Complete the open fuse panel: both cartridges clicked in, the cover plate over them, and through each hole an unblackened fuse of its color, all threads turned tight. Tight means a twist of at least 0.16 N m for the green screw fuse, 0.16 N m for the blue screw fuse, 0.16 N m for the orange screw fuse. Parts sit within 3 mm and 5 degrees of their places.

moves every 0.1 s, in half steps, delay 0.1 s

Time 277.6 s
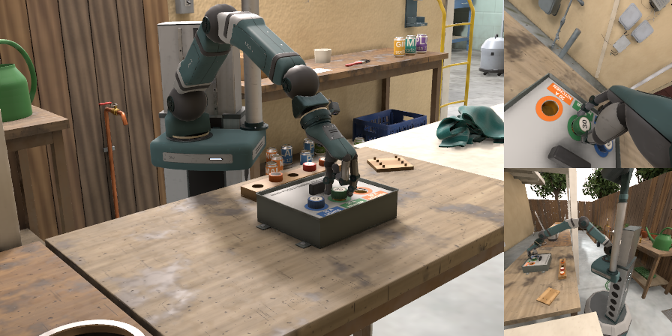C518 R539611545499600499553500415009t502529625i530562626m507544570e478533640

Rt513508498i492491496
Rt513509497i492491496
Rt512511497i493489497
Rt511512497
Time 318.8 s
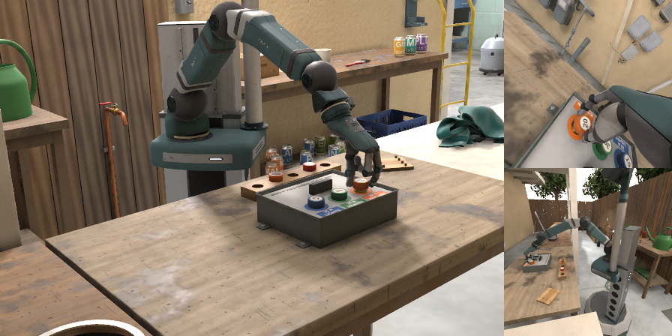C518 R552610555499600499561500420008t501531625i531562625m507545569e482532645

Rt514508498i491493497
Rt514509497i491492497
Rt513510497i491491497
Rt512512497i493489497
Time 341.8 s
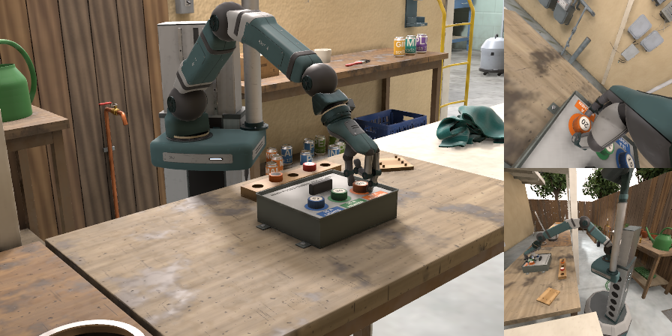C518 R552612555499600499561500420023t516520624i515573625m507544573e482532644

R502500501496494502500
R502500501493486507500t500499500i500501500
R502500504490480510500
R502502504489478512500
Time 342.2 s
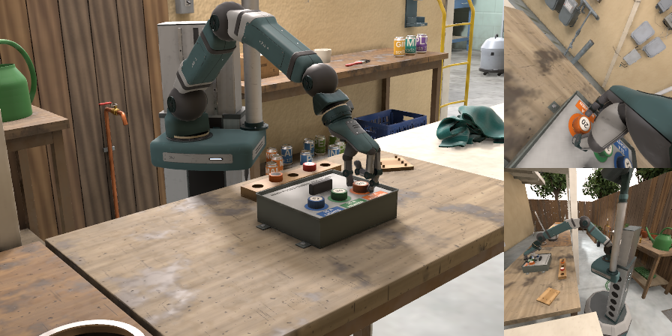C518 R552612555495600495566500425025t515519624i515574625m507544574e482532645

R503502502490480510500
R503502502493484507500
R502500501496492505500
R500498500499498502500
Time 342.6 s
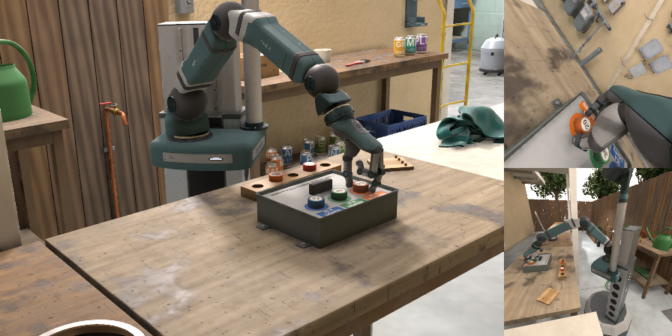C518 R552612555490599488576500435025t515519624i515574625m507544575e483532645

hold
hold
R499500502t500505500i500496500
hold
Ri500495500
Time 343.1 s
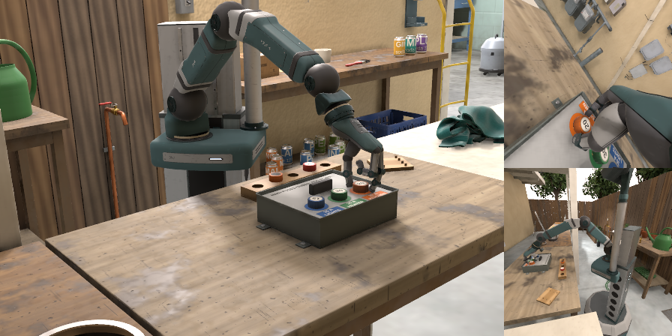C518 R552612555489599487576500435022t515521624i515573625m507544575e483532645

Rt500504500i500496500
Rt500499500i500496500
Rt500504499i500496499
R498500499504504498500t501515496i502486496m500500497
R498500499506512495500t502525492i503476492
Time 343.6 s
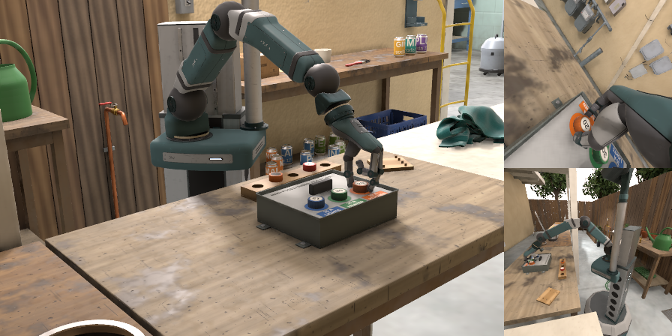C518 R552612555489599487576500435019t515523624i515569625m507544575e483532645

R497500498509518491500t502527491i504474490m500500497
R497498498511522488500i504474491m500500497
R497498498511524485500t504527492m500500497
R495498496511526485500m500500497
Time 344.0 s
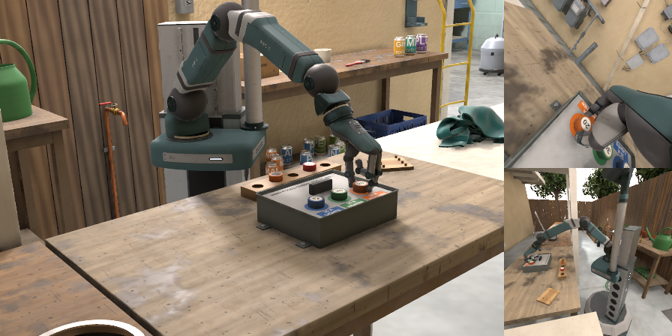C518 R552612556495600495567500426015t513526624i515568625m507544571e483532645

R495500496512528484500t507527491m500500497
R494500495512528484500
R492500497510526483500t510527491m500500497
R492500497508528481500
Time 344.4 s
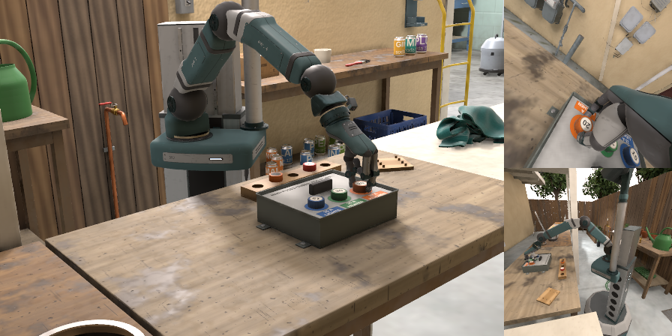C518 R552612555508600504549500413014t509526623i517567625m507544567e481531645

R491500496508528481500t513527492m500500497
R491500496508526481500
R491502499507526480500t515526491m500501498
R491502499505526479500
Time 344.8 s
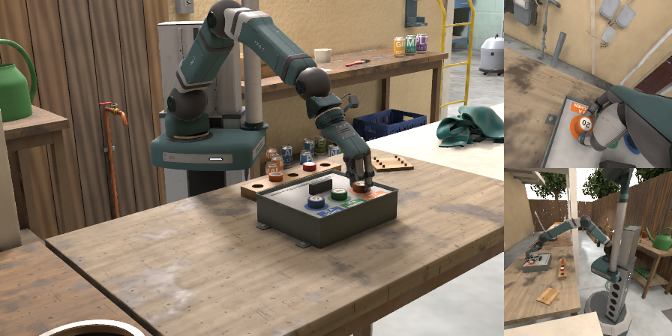C518 R552612555521598507533500406014t508527623i517567625m507544564e480530645

R490502497505526479500
R490502497504524481500t518526491
R491502496503518482500
R491502496502514487500t520525492
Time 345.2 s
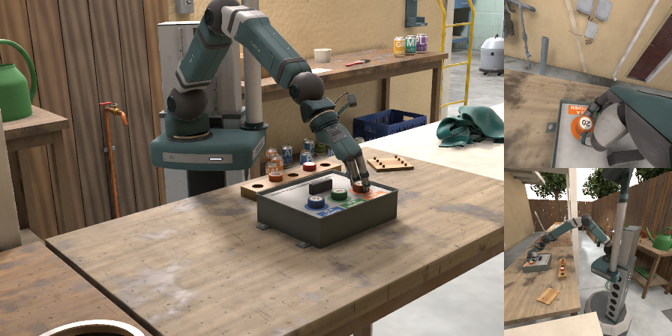C518 R552612556536593505516499401013t506528622i518568625m507545563e479528647

hold
Rt519525492i502473490
R500502497
Rt521525491
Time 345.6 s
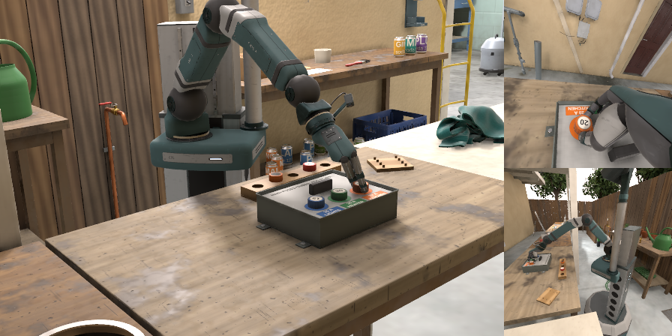C518 R551612555542591504510500401013t508528623i516568625m507545563e478528647

R498502499t515520495i503480494
Rt506507499i501493499
R497498500t500499500i501501500
R498486499500500500500t500497500i500503500
R497472498t500495500i500504500
R494450501497500500500t505489501i500508500m500499505
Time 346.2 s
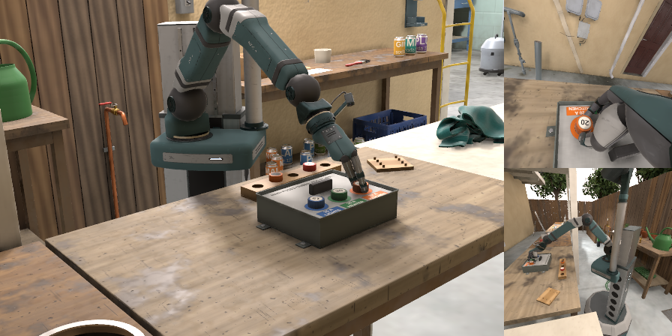C518 R552611556541591504510500401017t507526623i515572626m507545563e478527648

R494436505496496502500t506490501i500506499m500498507
R487430518489490505500t506494501i500503499m500498508
R479432529481484506500t504498501m500500506
R476446537476480510500m499501504
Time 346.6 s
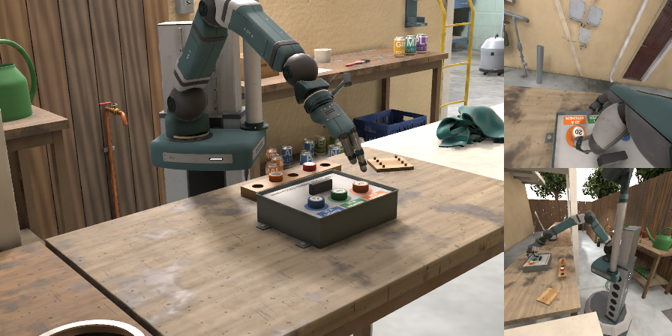C518 R550598557540592501514495401029t512516624i515578625m507543570e474522653

R475462539475478511500i500500501
R474472540475478511500
R475474541475480511500m500500501
R475474541475480511500
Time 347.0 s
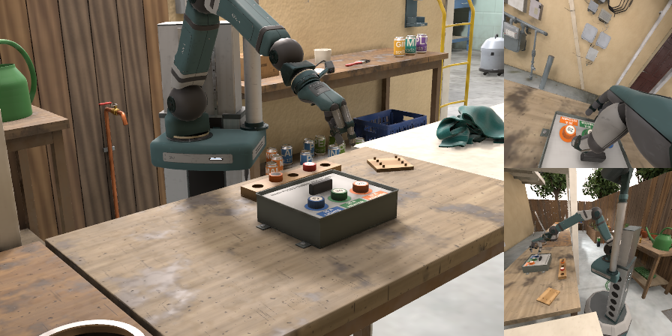C518 R544589565534594489530478407030t514516624i515578626m506544573e467515664

R475476539473482513500
R476476537475482511500
R478478534477486511500
R483484527483488510500
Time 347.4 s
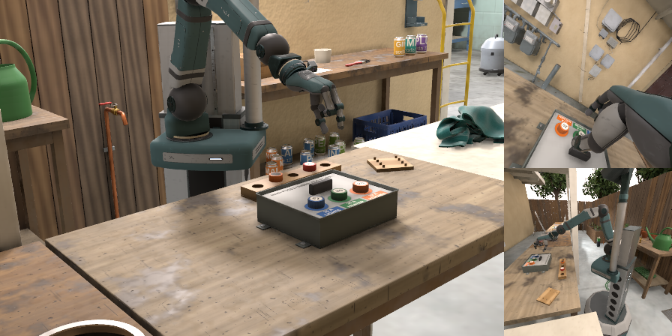C518 R538583573528593474545464419030t514516624i515578626m506543574e460510674

R489488519488492506500
R493492510493496503500
R496496505496498502500
R498498503
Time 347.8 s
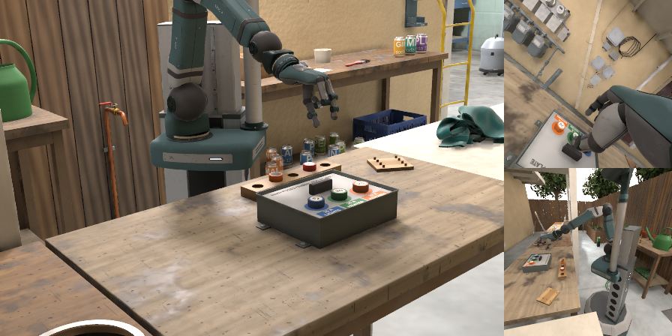C518 R535580577525591466552458426030t514516624i515578626m506543574e456509679

hold
R499500502500500500500
R500500500
hold
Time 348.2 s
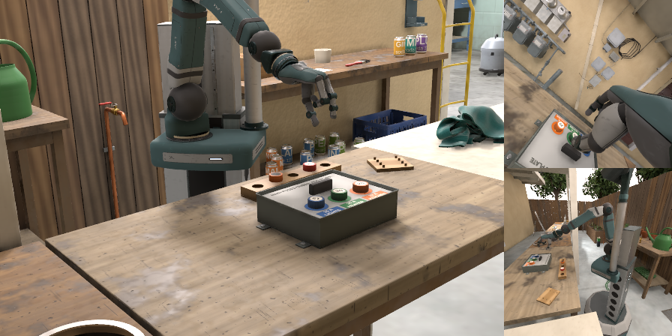C518 R534580578525591466553458427030t514516624i515578626m506543574e456508680

hold
hold
hold
hold
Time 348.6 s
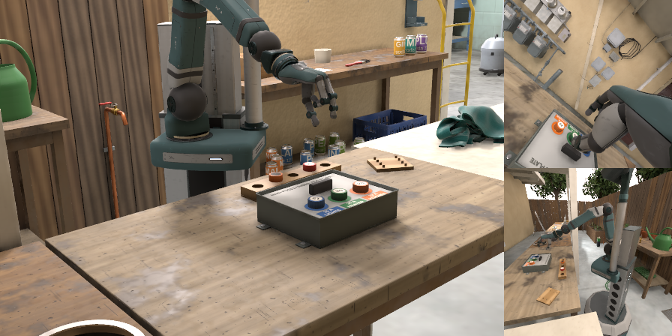C518 R535580578525591466553458426030t514516624i515578626m506543574e456509680

hold
hold
hold
hold
